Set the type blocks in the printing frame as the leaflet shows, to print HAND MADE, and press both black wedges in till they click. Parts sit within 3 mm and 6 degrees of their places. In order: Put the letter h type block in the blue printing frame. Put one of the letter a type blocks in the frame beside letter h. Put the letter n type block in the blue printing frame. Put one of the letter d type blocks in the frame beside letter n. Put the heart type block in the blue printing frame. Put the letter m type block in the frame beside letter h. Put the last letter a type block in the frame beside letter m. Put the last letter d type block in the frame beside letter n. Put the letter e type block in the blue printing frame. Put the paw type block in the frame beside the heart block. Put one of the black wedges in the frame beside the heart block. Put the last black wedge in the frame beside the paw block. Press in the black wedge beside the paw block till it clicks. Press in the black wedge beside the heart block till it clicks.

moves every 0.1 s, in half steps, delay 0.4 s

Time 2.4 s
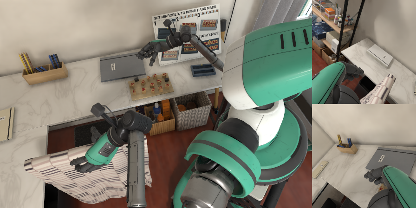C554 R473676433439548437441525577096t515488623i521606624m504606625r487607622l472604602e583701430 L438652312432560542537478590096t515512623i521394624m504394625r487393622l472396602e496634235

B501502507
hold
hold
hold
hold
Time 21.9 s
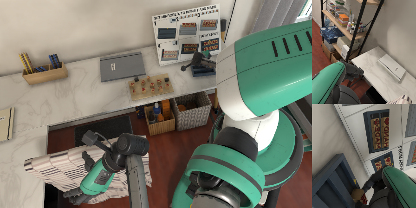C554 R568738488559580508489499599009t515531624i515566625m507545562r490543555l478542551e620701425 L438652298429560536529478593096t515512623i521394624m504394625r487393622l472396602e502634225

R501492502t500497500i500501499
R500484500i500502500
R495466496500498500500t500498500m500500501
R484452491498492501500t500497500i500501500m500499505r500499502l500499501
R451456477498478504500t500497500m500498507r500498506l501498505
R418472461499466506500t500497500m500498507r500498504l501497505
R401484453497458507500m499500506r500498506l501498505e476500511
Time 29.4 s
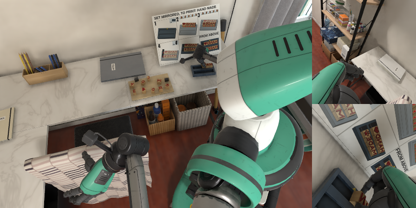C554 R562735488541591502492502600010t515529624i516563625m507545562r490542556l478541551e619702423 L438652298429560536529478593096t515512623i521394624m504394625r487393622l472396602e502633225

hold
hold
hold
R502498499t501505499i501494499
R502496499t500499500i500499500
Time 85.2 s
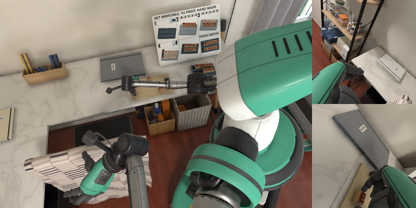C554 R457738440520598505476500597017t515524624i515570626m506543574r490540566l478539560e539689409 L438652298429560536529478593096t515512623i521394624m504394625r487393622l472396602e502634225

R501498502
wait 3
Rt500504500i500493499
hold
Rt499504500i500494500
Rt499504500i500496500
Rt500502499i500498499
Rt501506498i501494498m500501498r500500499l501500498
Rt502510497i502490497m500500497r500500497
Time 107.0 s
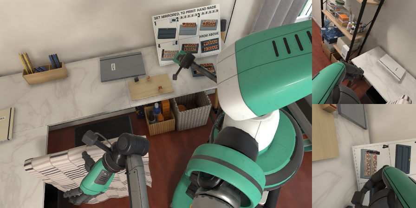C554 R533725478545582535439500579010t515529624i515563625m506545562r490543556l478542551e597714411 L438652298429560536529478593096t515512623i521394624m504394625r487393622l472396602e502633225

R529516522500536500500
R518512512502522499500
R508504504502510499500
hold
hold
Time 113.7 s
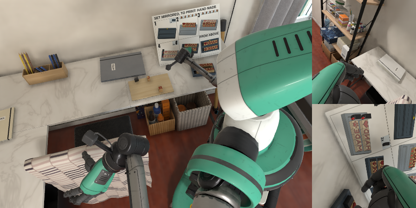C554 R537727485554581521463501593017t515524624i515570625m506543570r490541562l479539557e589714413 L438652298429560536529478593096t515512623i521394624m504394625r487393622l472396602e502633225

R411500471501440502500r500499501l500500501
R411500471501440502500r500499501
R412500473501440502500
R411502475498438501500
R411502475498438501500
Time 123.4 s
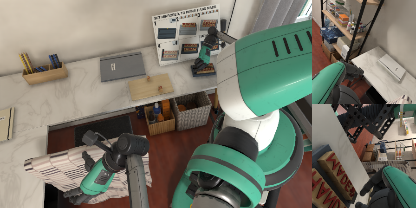C554 R549734477440580495508500400003t515533624i516558626m507544574r490540566l479539559e622684440 L438652298429560536529478593096t515512623i521394624m504394625r487393622l472396602e502634225

R500500500t500504500i500499500
R500506500t500505500
R500510500t500505500
R500512500t501509497i502491497m500500499
R500512500t502520492i504479491m500500497r500501498l500501498
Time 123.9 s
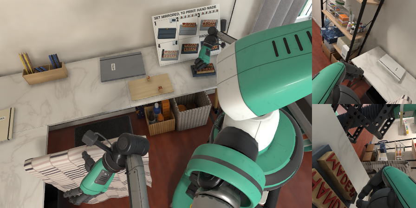C554 R549734477440580495509500400000t515538624i517552625m507544574r490540566l479539559e622684440 L438652298429560536529478593096t515512623i521394624m504394625r487393622l472396602e502634225

R500514500t504530485i506468483r500500497l501500497
R500518500500500500500t505531483i507466481m500500497r500500497l501500497
Rt505531483m500500497r500500497l501501497
R501516502i507467481m500500497r500500497l501500498
R501504502t506527486i506470484m500500497r500500497l500500498
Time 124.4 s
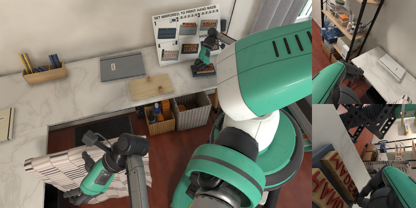C554 R549735477440580495509500400000t514543624i517551626m507544572r490540564l479539558e621685440 L438652297429560536529478593096t515512623i521394624m504394625r487393622l472396602e502633225

R501494504t506523489i505474487m500500497r500500497l500500498
R497486521t506522490i505476488m500500497r500501498
R496482537t506525489i505474487m500501498l500501499
R496492544t506528486i506471484m500501498r499501499l500501499
R496504541t505523490i504477489r499501499l500501499
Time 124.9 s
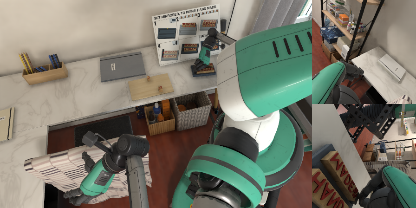C554 R549735477440580494508499400000t512543623i517550625m507544567r490540559l479539554e621685440 L438652298429560536529478593096t515512623i521394624m504394625r487393622l472396602e502634225

R496510527t505519492i504480491m500500501r500501500l500501500
R499510510t506520492r500501500
R501510502t505519492l500500501
R501510497t505520492
R499512498t505520492i504480491r500500501
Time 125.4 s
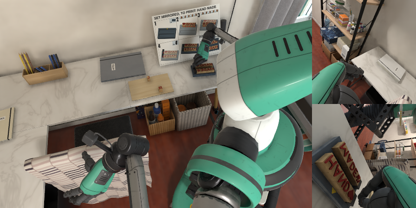C554 R548734487440580494509499400000t512543624i517550625m507545564r490541558l478541552e612683445 L438652298429560536529478593096t515512623i521394624m504394625r487393622l472396602e502634225

R500516500t504517494i503484493
R500516500t504512496i502489496m500499501r500500501l501499501
R500514500t504518493i503483493m500499502r500500501
R500504500t504520492i503482492m500500501
R499492498t503503500i500499500m500500502r500500501l500500501
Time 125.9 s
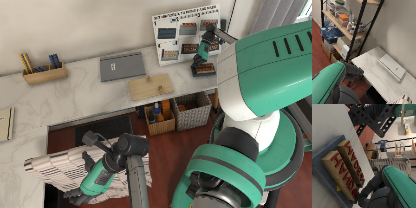C554 R548736487439579495509500400000t512542624i517550625m507545566r490542559l478541553e611683445 L438652297429560536529478593096t515512623i521394624m504394625r487393622l472396602e502633225

R500486500t503504499m500500503r500499503l500500503
R500480500t504519493i502483493l500500502
Rt504525489i504477489m500500499r499500500l501500500
Rt504518493i503483493r500501498l500500498
Rt504506498i500495498m500500499r500500499l500500499
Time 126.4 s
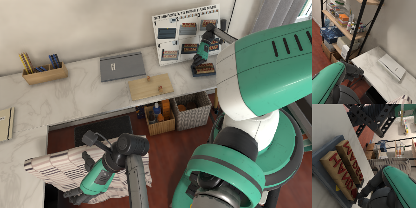C554 R548734487440580494509500400000t513541625i517551626m507544569r490541561l479540555e612683445 L438652298429560536529478593096t515512623i521394624m504394625r487393622l472396602e502634225

Rt505510497i501492497m500500501
Rt506520492i504481492
R499492498t507530486i506471485m499500500e507492503
R497468495t505518492i503483492m500500501r500500501l501500501
R491440487t505496499i499506500m500500503r500500502l501499502
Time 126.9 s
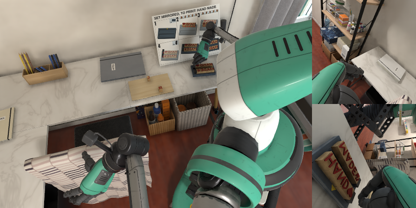C554 R548733487440580495509500400000t512542624i517551625m507544568r490541561l478540555e613683445 L438652298429560536529478593096t515512623i521394624m504394625r487393622l472396602e502634225

R479420468t506482501i498520502m500500505l500499504
R470414455t504481501i497520501r500500502
R471426457t501486501r500500502l500500502
R479448468t500495500i499506499r500500502
R489474483r500500502
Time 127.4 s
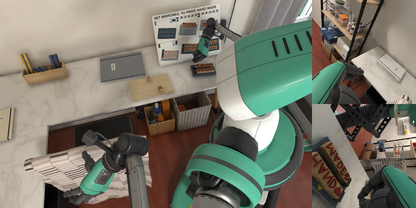C554 R545721484440580495508500400000t514538623i517555625m506544572r490541563l479539557e617679445 L438652298429560536529478593096t515512623i521394624m504394625r487393622l472396602e502634225

hold
hold
hold
hold
hold
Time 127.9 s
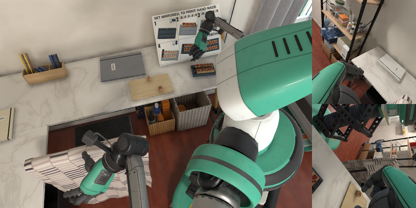C554 R541710477440580495508500400017t515524624i515569625m506544574r490541566l478539559e619678445 L438652298429560536529478593096t515512623i521394624m504394625r487393622l472396602e502634225

hold
hold
hold
hold
hold
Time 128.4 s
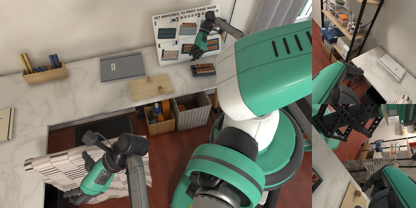C554 R541710477440580495509500400017t515524624i515570625m506544574r490541566l478539559e619678445 L438652298429560536529478593096t515512623i521394624m504394625r487393622l472396602e502634225

hold
hold
hold
hold
hold
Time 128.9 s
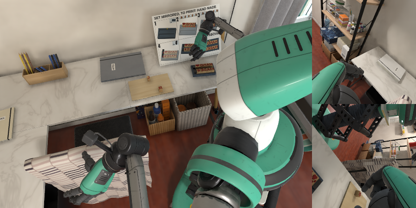C554 R541710477440580495509500400017t515524624i515570625m506544574r490541566l478539559e619678445 L438652298429560536529478593096t515512623i521394624m504394625r487393622l472396602e502634225

done
